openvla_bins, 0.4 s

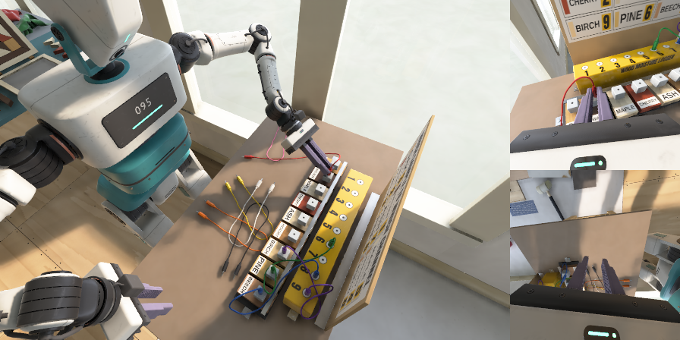R -204 281 571, 23 43 87, -67 -58 46, 33. L 240 -3 878, 65 76 4, -68 61 -41, 11. Base. Camera 788, -4 -60 -80

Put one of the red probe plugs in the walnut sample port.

128 128 128 128 128 128 65 129 131 130 135 122 131 0 128 128 128
